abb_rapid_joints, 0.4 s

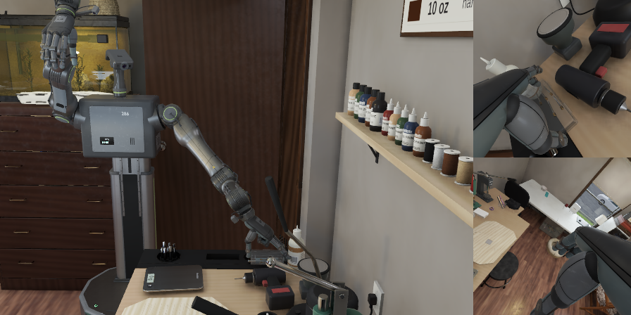R joints 121 10 36 14 -117 24, 711 4 810, 0 0 -100, 100 0 0, 114, tips 18 -13 147, 25 124 148, 5 125 149, -15 125 145, -33 123 122. L joints 30 41 67 8 -89 69, 665 676 67, -2 -8 -100, -21 -97 8, 114, tips 17 -14 149, 32 -171 115, 4 -158 139, -12 -45 69, -25 -45 65. Torso joints 755. Camera 2211 570 902, -96 1 -27, 0 100 1
T_ROB_R: MoveAbsJ [121.2,10.3,36.0,14.2,-116.5,24.0], vmax, fine, tool0;
T_ROB_R: g_MoveTo 114.2;
T_ROB_R: Set_thumb [17.7,-12.7,147.0];
T_ROB_R: Set_index [25.1,124.1,148.4];
T_ROB_R: Set_middle [4.7,124.7,149.1];
T_ROB_R: Set_ring [-14.9,125.1,144.7];
T_ROB_R: Set_little [-33.4,123.0,122.4];
T_ROB_L: MoveAbsJ [29.7,41.5,67.3,7.9,-89.5,68.6], vmax, fine, tool0;
T_ROB_L: g_MoveTo 114.2;
T_ROB_L: Set_thumb [16.5,-13.9,148.6];
T_ROB_L: Set_index [32.0,-170.8,115.4];
T_ROB_L: Set_middle [4.4,-158.3,139.5];
T_ROB_L: Set_ring [-11.9,-45.1,69.4];
T_ROB_L: Set_little [-25.4,-44.7,65.2];
Set_torso [755.0];

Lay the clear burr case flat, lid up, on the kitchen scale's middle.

T_ROB_R: MoveAbsJ [121.1,10.3,36.1,14.2,-116.6,24.0], vmax, fine, tool0;
T_ROB_L: MoveAbsJ [29.5,38.6,73.1,5.3,-94.9,70.3], vmax, fine, tool0;
T_ROB_L: Set_thumb [16.3,-27.2,147.6];
T_ROB_L: Set_index [32.0,-170.8,114.7];
T_ROB_L: Set_middle [5.1,-148.4,144.8];
T_ROB_L: Set_ring [-12.1,-45.1,69.6];
T_ROB_L: Set_little [-24.7,-44.8,65.0];
